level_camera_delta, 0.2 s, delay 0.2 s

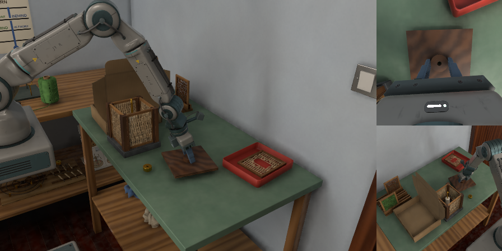R 23 675 1057, 30 94 14, 42 0 -91, 43. Base. Camera 720, 1 46 89, 100 -3 0

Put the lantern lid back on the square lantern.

R469416489500495500490
